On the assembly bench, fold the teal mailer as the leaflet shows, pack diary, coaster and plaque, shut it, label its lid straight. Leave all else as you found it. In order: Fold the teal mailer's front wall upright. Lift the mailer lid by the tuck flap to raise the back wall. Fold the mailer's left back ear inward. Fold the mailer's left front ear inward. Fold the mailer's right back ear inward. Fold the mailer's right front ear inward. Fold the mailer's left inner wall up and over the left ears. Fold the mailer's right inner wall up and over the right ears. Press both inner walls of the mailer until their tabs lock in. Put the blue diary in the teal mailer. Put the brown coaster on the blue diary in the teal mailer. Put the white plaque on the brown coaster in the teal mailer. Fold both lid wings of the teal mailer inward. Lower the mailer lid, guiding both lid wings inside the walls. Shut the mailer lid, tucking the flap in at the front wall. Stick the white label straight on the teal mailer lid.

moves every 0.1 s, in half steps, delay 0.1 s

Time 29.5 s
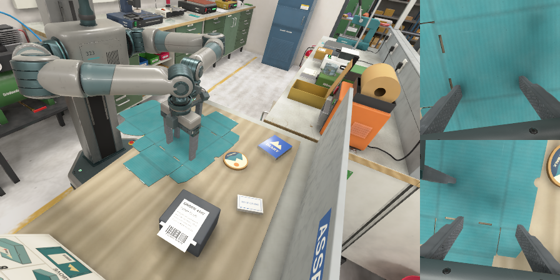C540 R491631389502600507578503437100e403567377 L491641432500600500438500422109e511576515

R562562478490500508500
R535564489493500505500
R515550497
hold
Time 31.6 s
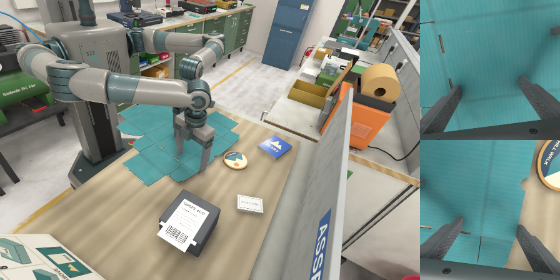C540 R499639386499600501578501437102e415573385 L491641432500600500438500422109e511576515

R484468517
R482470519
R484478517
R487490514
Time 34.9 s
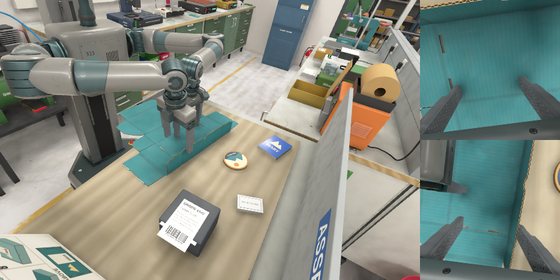C540 R485629397507599512578502437101e399566374 L491641432500600500438500422109e511576515

R465518530514500493500e454514468
R470524525
R476524519
R485520513
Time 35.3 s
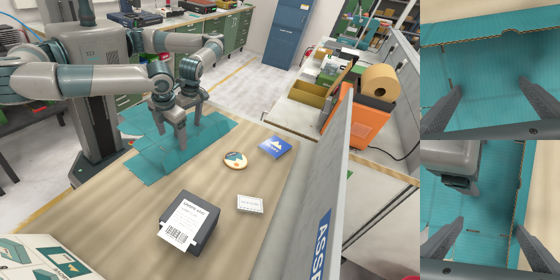C540 R480631401512598518578502438100e391568369 L491641432501600500438500422109e511576515

R493510507
R510486492
R527462477501500506500
R554446456496500507500
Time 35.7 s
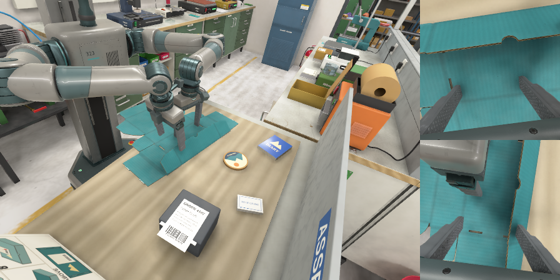C540 R480631402512598519578502438100e390569368 L491641432500600500438500422109e511576515

R564442446492502509500
R534440464489502506500
R487438493487502501500
R436454525488502498500e446452483
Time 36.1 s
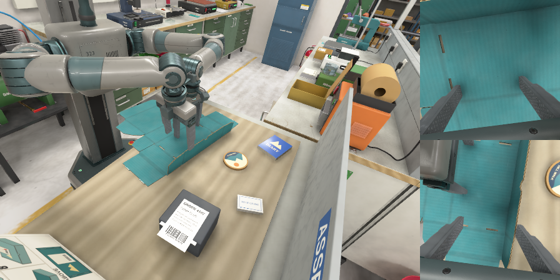C540 R487622395508599515578503437100e398565374 L491641432500600500438500422109e511576515

R404478552e421460467
R386502566496500499500
R380516575
R379522581500500502500
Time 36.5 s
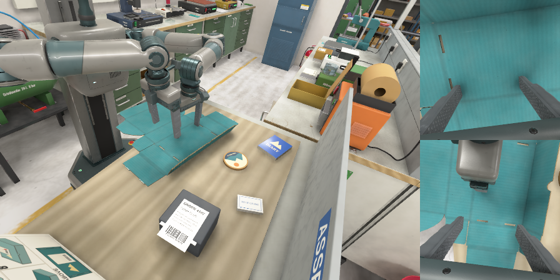C540 R472618403510599510577498436100e388558370 L491641432501600500438500422109e511576515

R384524586500500502500
R392528596495500503500e463484490
R403530605493500505500e485472505
R409530612491500504500
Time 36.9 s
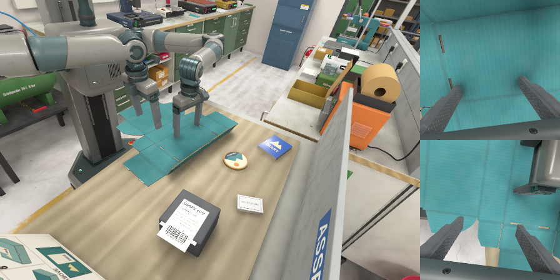C540 R454622417510599507577497436100e377556366 L491641432500600500438500422109e511576515

R415530615489500504500
R415530617489500504500
R417532618489500504500e553452550
R417534616489500504500
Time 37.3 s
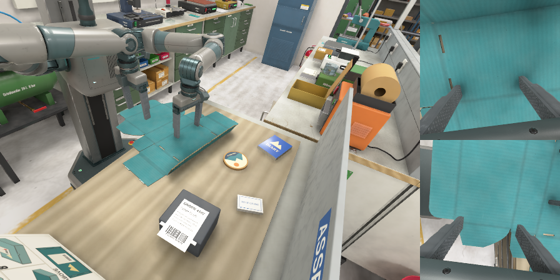C540 R440626435509600501577494437100e379550370 L491641432501600500438500422109e511576515

R422538609489500504500
R438552585489500502500
R458568557492500500500
R477574530494500499500
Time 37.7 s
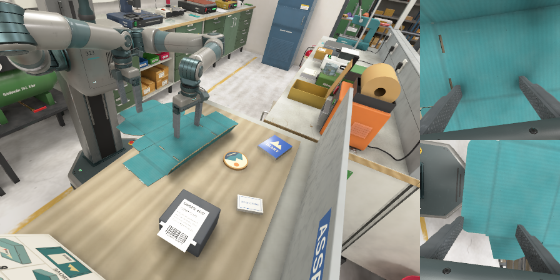C540 R429633451508599494577490437100e390543379 L491641432501600500438500422109e511576514

R489568512496500497500
R497546504
hold
hold
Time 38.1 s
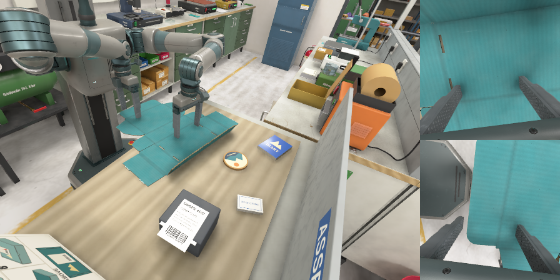C540 R426642454510599491577487437100e398546383 L491641432500600500438500422109e511576514

hold
hold
R507500493e495498497
R513500488e491500494
R517500485502500502500e490504490
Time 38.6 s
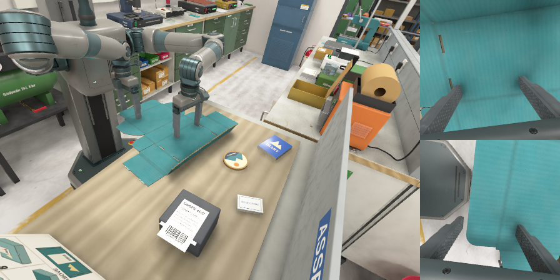C540 R427643454510599492577487437100e399547383 L491641432501600500438500422109e511576514

R517500487503500505500e491508486
R515496489510500510500e484516478
R512490490515500517500
R515484489520500521500
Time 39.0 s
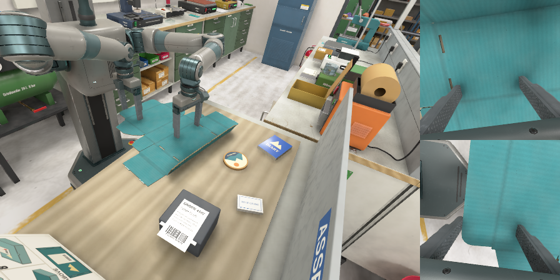C540 R428643453506600495577492437101e397548382 L491641432501600499438500422109e511576514

R517480487522500523500
R522476484521500525500
R526474481520502522500
R529470479
